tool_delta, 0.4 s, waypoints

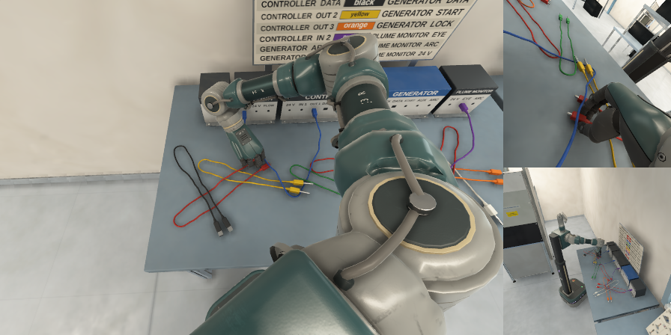R 11 626 386, 13 99 4, 57 -4 -82, 9, tips 15 32 124, 24 56 126, 6 55 125, -10 40 65, -22 39 58. Base. Head -37 60. Camera 1441, 0 87 49, 100 0 0

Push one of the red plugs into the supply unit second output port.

R494500499500500500491t502518494i498490497m499493496r500500496l502501496 B500500500 E500500
